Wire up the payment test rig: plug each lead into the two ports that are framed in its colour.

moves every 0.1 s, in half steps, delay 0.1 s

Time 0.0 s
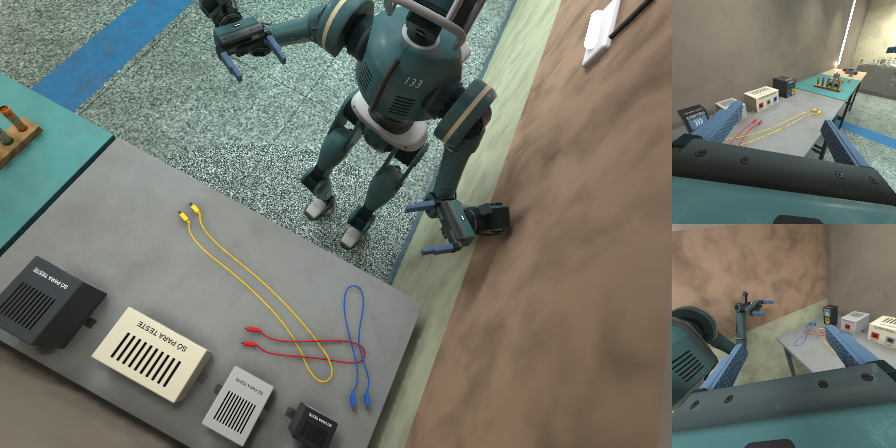C566 R488674419558507419419500441110e478731503 L581695331402507482484520597110e633756378

hold
E491495
E471484
E452473
E449471
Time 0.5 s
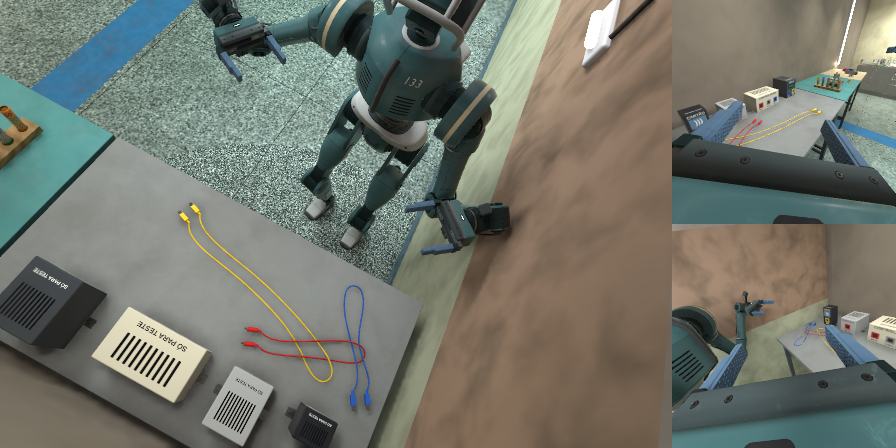C566 R488674419558507419419500441110e478731503 L581695331402507482484520597110e633756378

E464480
hold
hold
hold
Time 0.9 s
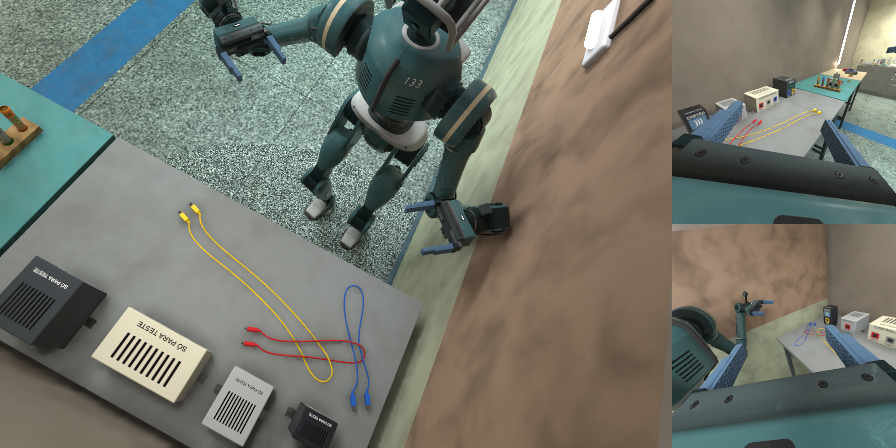C566 R488674419558507419419500441110e478731503 L581695331402507482484520597110e633756378

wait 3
R500498500 L500498500
R500486500e500486500 L500486500e500486500
R500470500e500470500 L500470500e500470500
R500458500e500458500 L500458500e502458499
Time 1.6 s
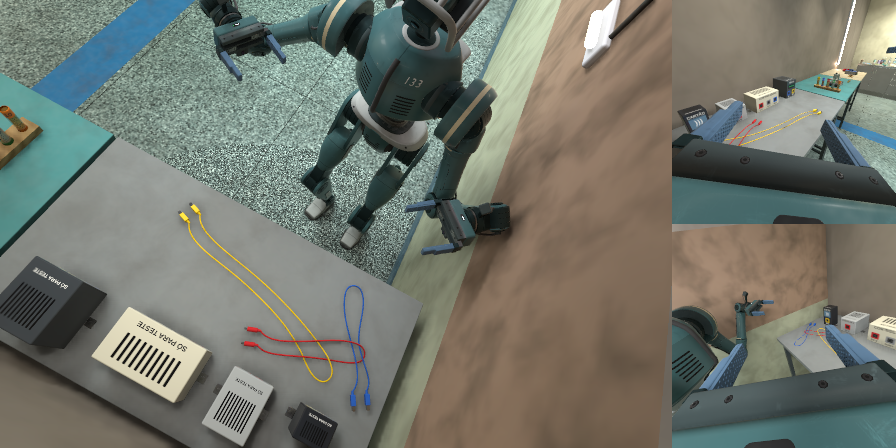C566 R488672419558507419419500441110e478729503 L581693330402507482484520597110e633755378

R500454500e497454500 L500454500e502456496
R500456500e497456500 L500456500e500458497
R500466500e504466502 L500466500e498462507
R500484500 L500484500e498480510
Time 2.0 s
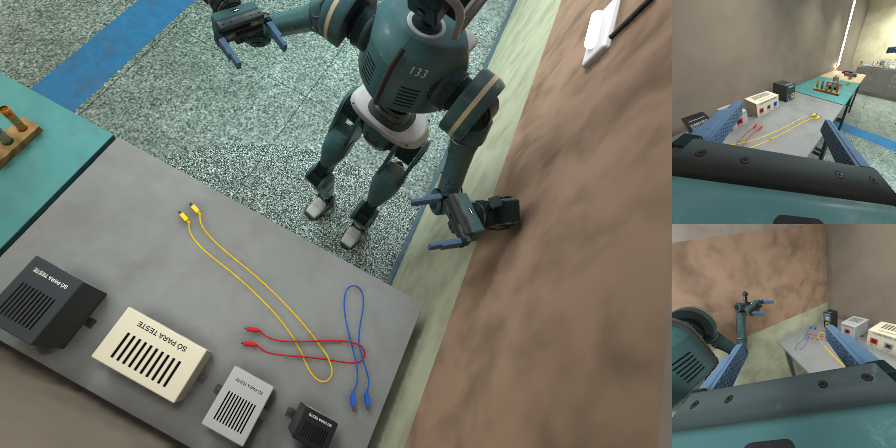C566 R488663419558507419419500441110e477720503 L581684330402507482484520597110e633745377

hold
hold
hold
hold
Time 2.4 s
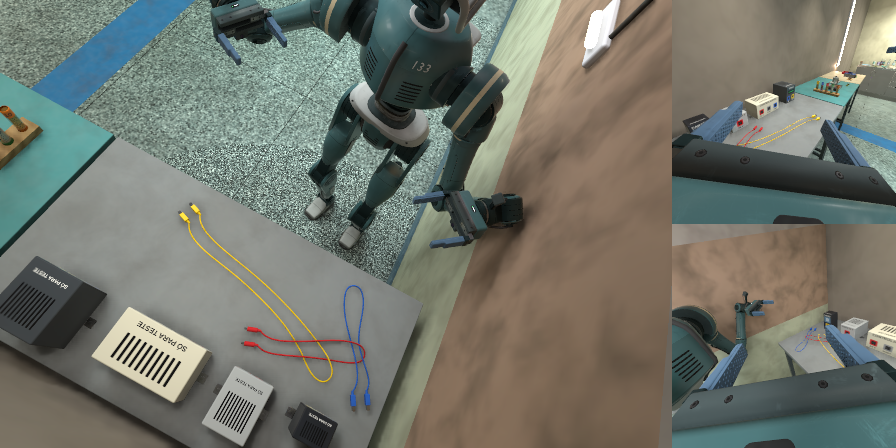C566 R488661419558507419419500441110e478718503 L581682330402507482484520597110e633743379

hold
B506499497
B516498490
B529496482
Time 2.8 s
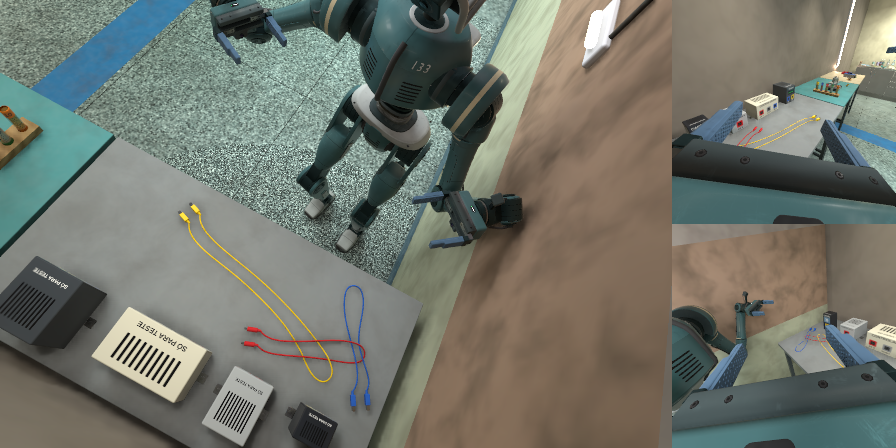C566 R486660419557507418418499442110e477718502 L578681329402507483485520597110e630743376

B540494475
B550493470
B557492465
B562491462
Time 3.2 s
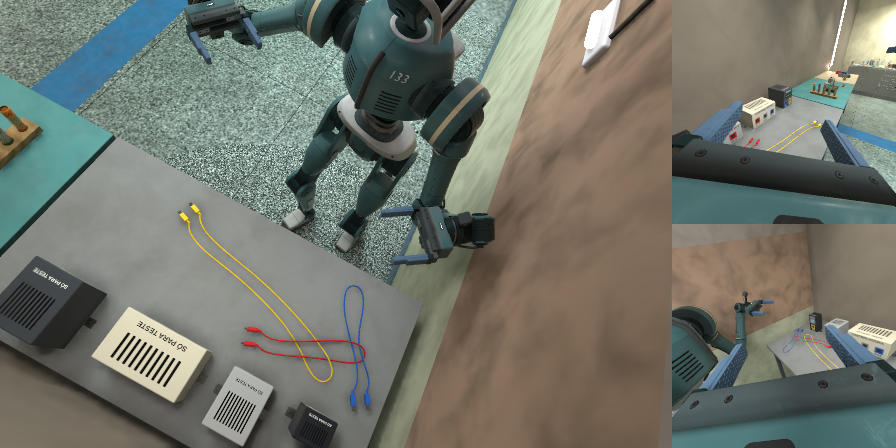C566 R467661414550507414413500450110e466718498 L552682317401507492493520598110e607743359

B564490460
B562490461
B559490463
B553492467
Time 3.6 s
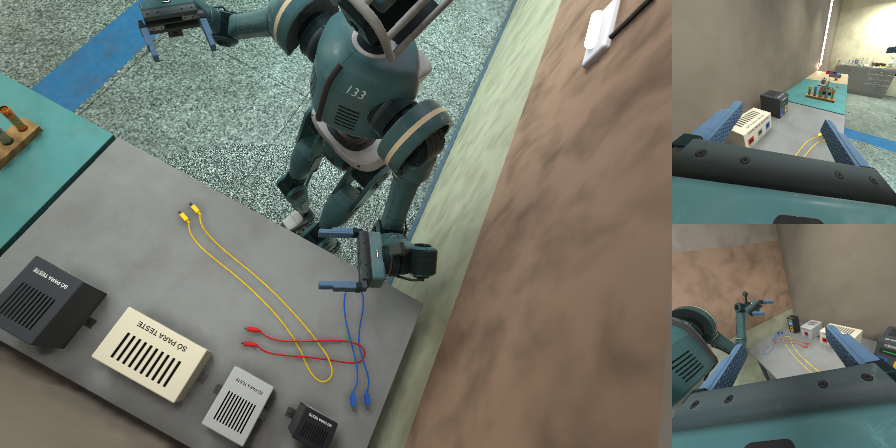C566 R441661411540507408408500460110e450718495 L514682304400507504505520598110e574743340

B546493472
B536495478
B525497484
B512498492
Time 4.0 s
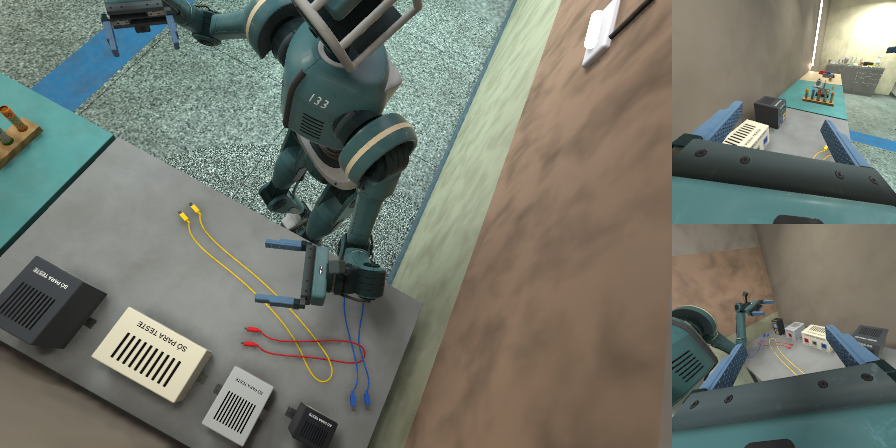C566 R427661410533507406406500466110e442718494 L492682299401507510512520597110e557743332

hold
hold
hold
hold
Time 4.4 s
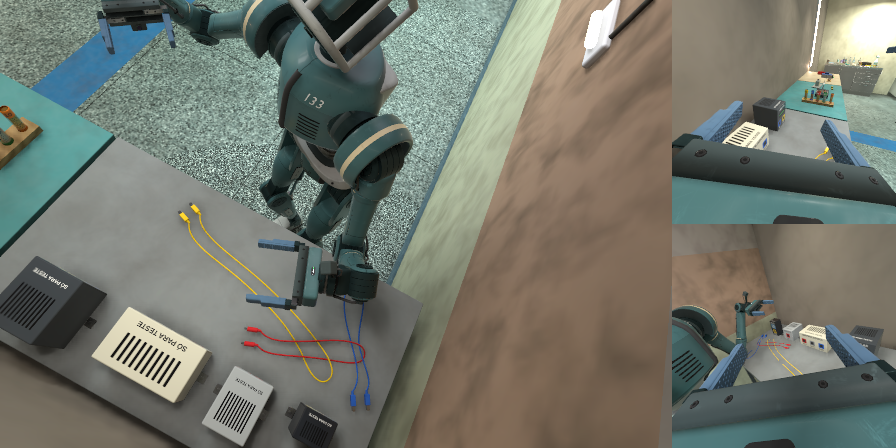C566 R426661411533507406406500467110e441718494 L490682299401507511512520597110e553743330

hold
hold
R500500500498500499460 L499500502498502499460
R498498499494498491460 L494506506489506498460
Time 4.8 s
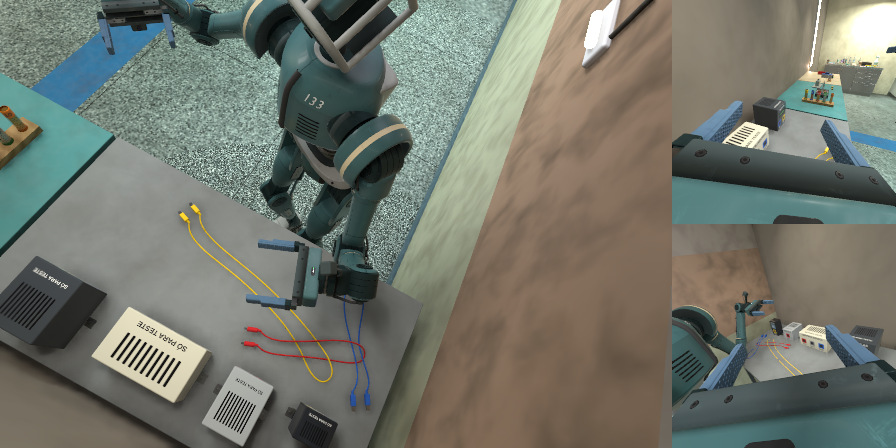C566 R426661411533507406406500467108e441718494 L490682299401507512513521597108e553743330

R497498501486494481460 L488512511477514495460
R494496501474490466460 L476524522456526487460
R492494502464486452460 L466532530438536485460
R486492503459482439460 L460540536423544490460e499478461
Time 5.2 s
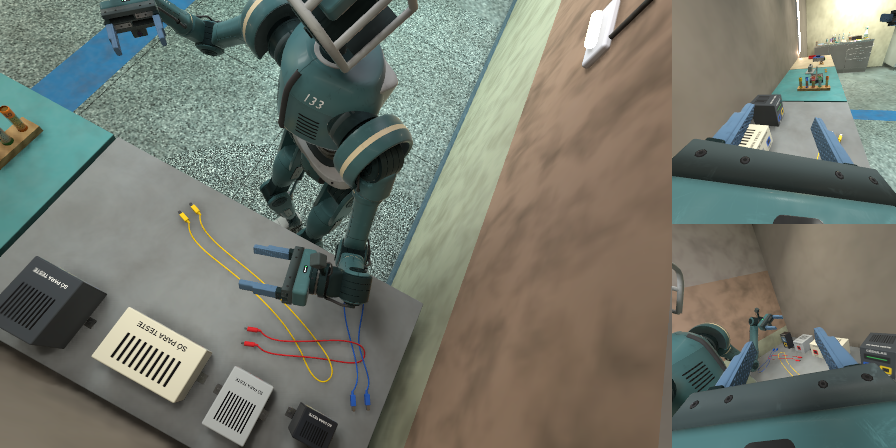C566 R425660411537487408409512461077e444723490 L486685303404517522528542586076e554741327

R482492505456480433460 L459542537415548494460e494478465
R481494507456480428468 L457542536412550499500e493478467
R478496507459482428500 L459542533414552503500e510472459
R476500508464484428500 L467544528420556505500e520466451
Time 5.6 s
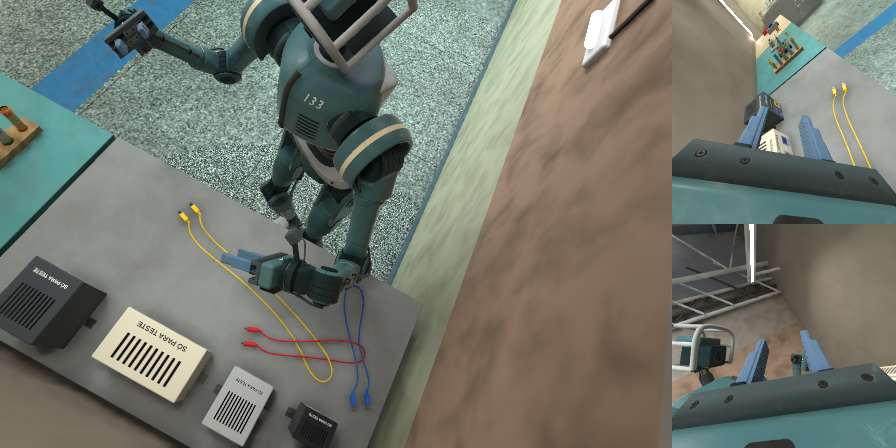C566 R421659412531441425430539440041e456738477 L477694311416539537551580532040e554736319

R472504506466486425500 L472546525421560503500
R462518504471496424500 L478548519421562503500
R451532501477508425500 L481548514422564506500e509454453
R443552499486524426500 L485548509426566506500e508454455
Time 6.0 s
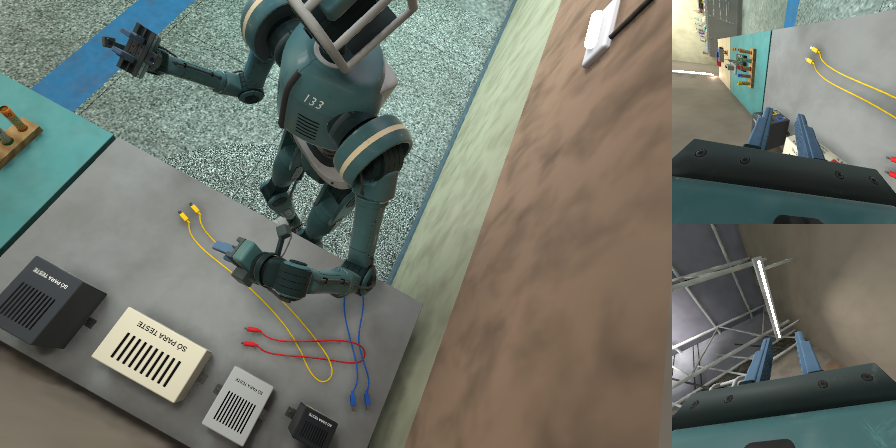C566 R413661413495418444461554425031e474747468 L471705316433561542547579460032e555729309

R442568493495534427500 L488546504428568508500e493464467
R444580487511540433500 L491546499429570506500
R447590482526540438500 L490546493428572503500e493456467
R458592477544536452500 L492544490432574505500e498454467
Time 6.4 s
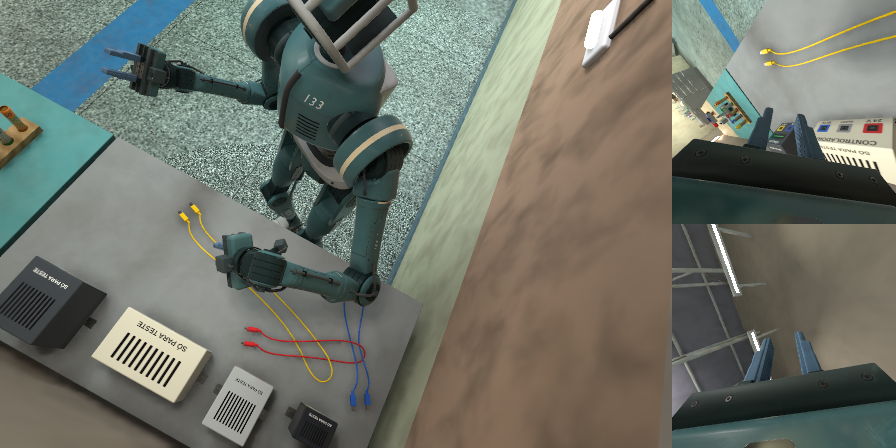C566 R401676410441435451475571435031e492749466 L468715316450580534509543410032e554720301

R468592472558530464500 L493542486435576505500
R478588468568520473500e386436636 L494538484437574504500
R487582470575510480500e373418613 L494536480438572502500
R495578471580502488500e375406588 L495534478438574502500
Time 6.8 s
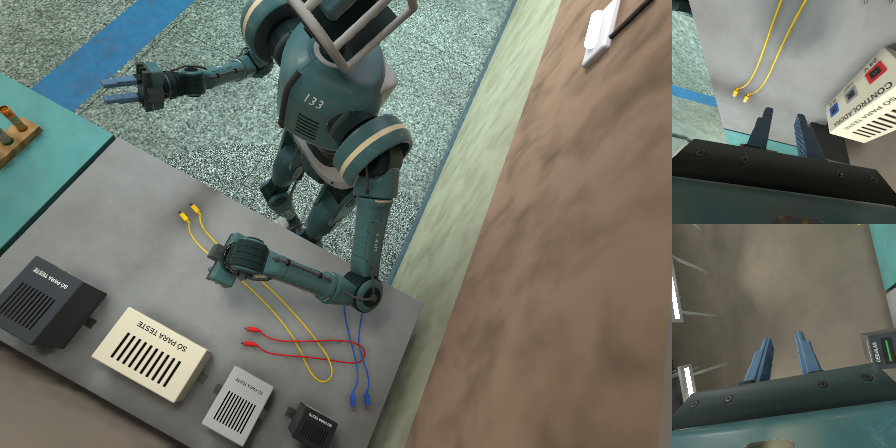C566 R395695404420475446486596476031e479741490 L467724313462591516456497410032e553713296

R500574471583494495500e380400562 L494532477438576502500
R502568475582486499500e394404538 L494528477440578501500
R504566479582482504500e410414517 L494524477440578496500
R509564482580476505500e426424504 L493520478440578496500
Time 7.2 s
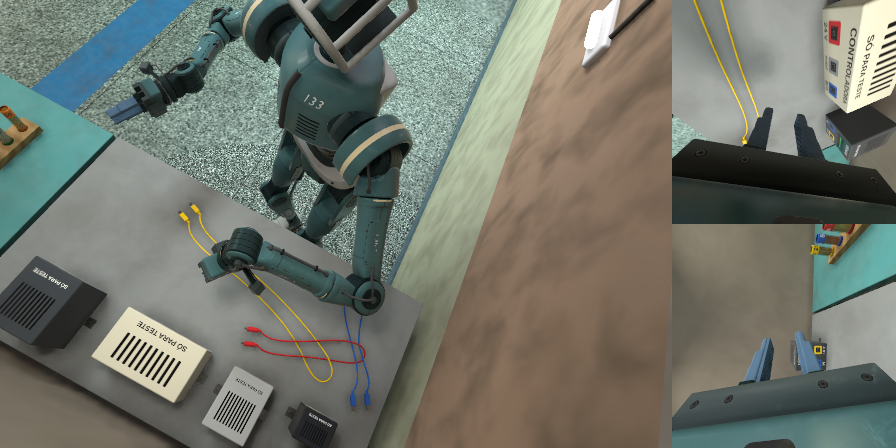C566 R395711398422513438488593535031e454721504 L466731308464593495416465458032e553709294

R513562484579472504500 L492518480440578496500
R516560487576464505500 L492518483440578496500e517492497
R517556489574458504500 L492514487443578496500e521494497
R516554494572456507500 L492512494442578493500
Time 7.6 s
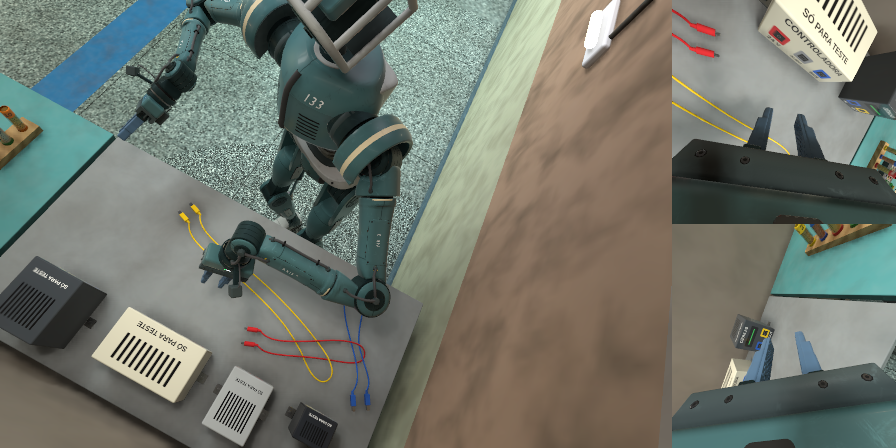C566 R398724395435546440472558576031e440708503 L464735304458588477411464527032e555706292

R517552497570456510500 L492508497442578493500
R517546497563460513500 L493506500446570495500
R512538496553464514500 L493506500453558498500
R508526498536474511500 L494504501468542501500
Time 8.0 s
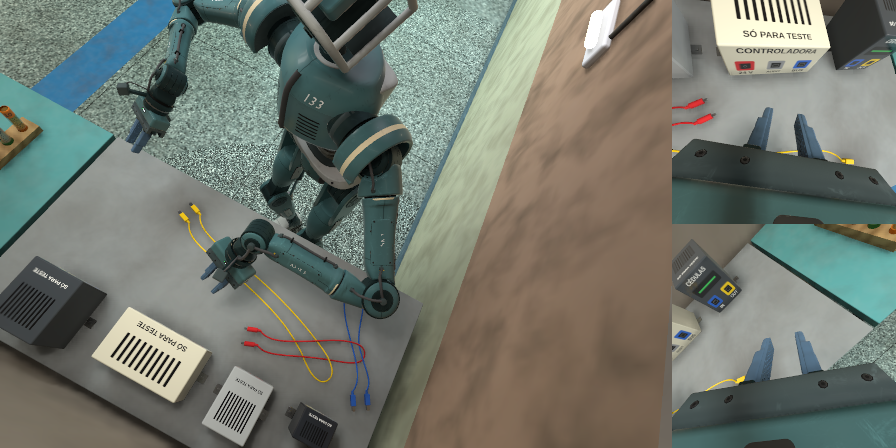C566 R401735394446569452445514582031e433703497 L462737303446578468440490579032e560703291

R504514501521486509500 L497502501482524502500
R502506501509494504500 L499500502492510502500
hold
hold
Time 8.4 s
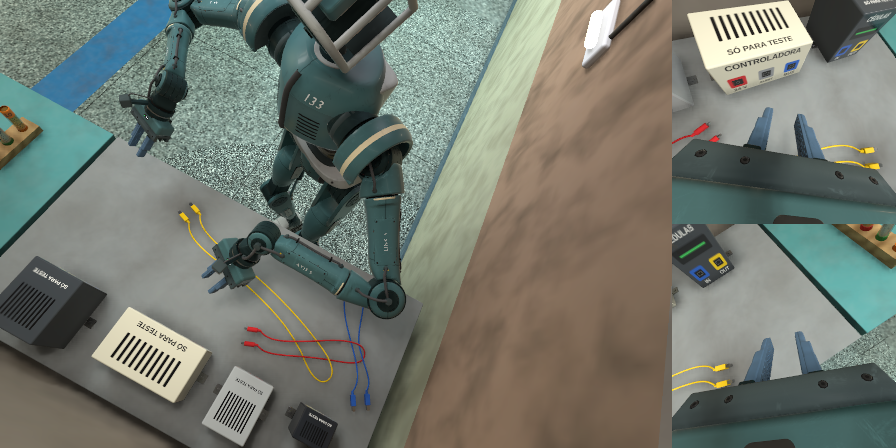C566 R402738394447573457436500577031e430703493 L462737303440573468453500588032e563701291

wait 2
B498501497
B494504487
B487509471
B480514455
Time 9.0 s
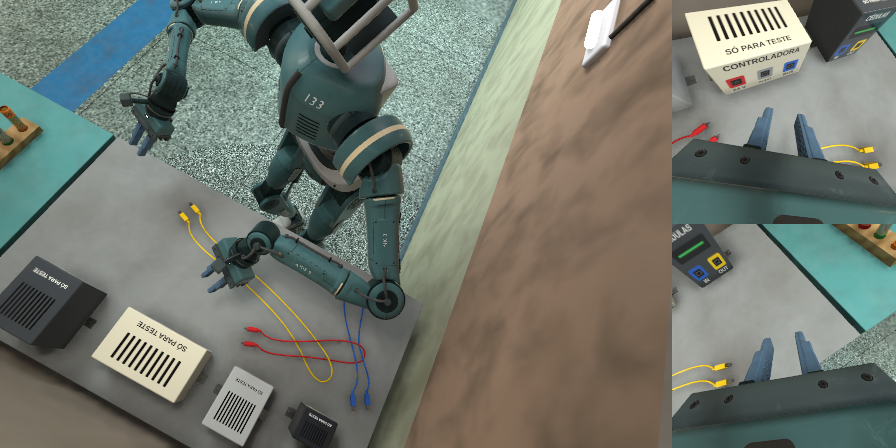C566 R402738396447573458438500578031e433703495 L461738304440573469454500589032e563701290

B475519443
B472522435
B471523431
B471522431
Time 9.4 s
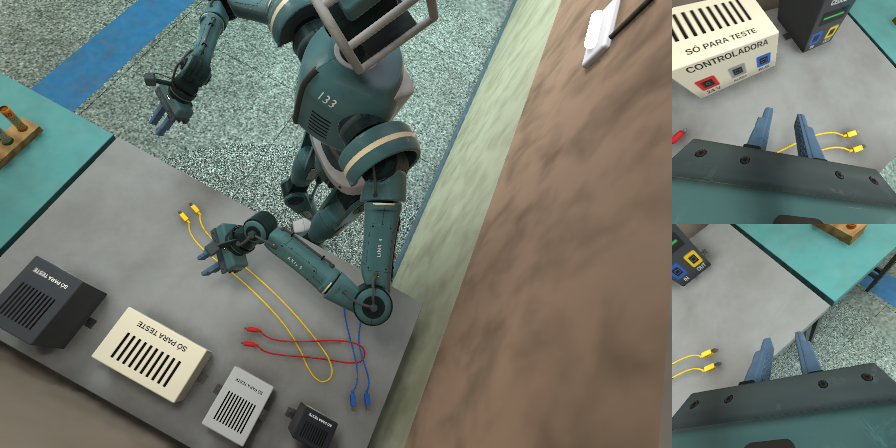C566 R415737420440573468453500588031e468703513 L456737319435573481472500596032e552701285

B473521436
R498500499 B476518443
B481514455
B487510470
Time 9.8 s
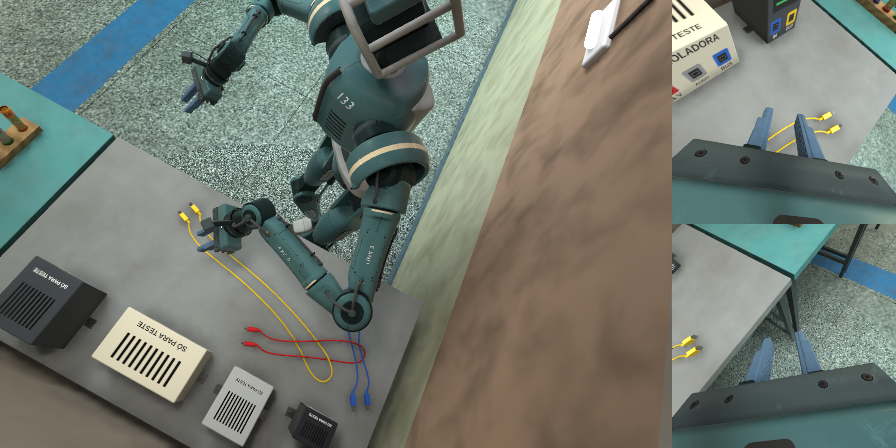C566 R432737440435573480470500596031e499703521 L454737333432573493490500599032e542701283

B494505486
hold
hold
hold
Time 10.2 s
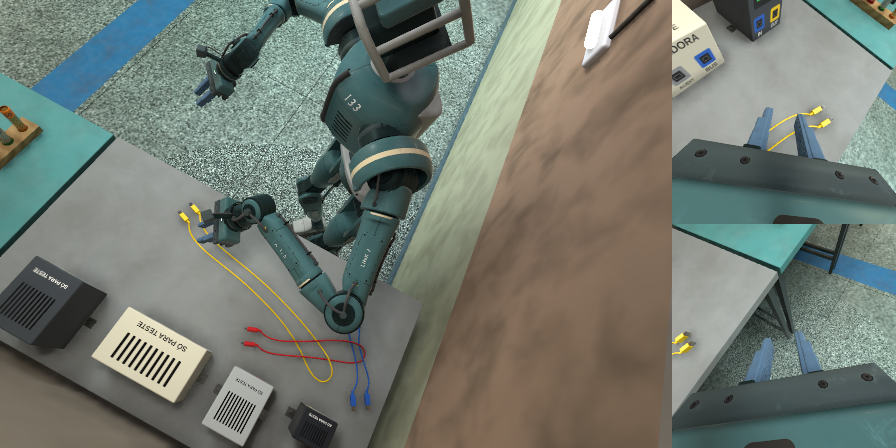C566 R436737444434573482474500597031e503703522 L453737336432573496494500600032e540701282

hold
hold
hold
L510504487500502500500
